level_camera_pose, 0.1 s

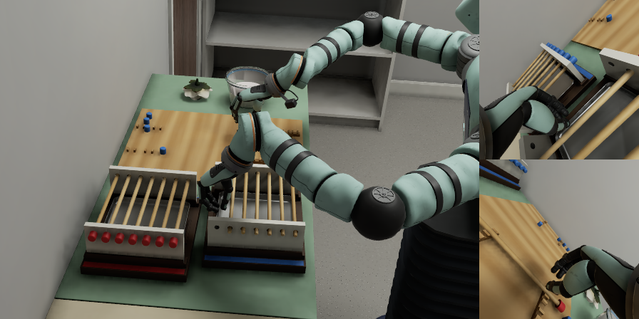R 45 830 1484, -22 97 9, -97 -22 7, 14, tips 13 26 105, 20 53 105, 5 53 105. L -7 808 1071, 17 98 -1, 98 -17 -4, 2, tips 12 -32 104, 20 -47 105, 5 -47 106. Base. Camera 890, 2 54 84, 100 -4 0
R511707621478597509403478507014t500500500i500500500m500500500 L498702518517598499598483496002t500500500i500500500m500500500 B500500500

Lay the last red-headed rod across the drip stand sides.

R511709621478597509403478507014 L498702518517598499598483496003
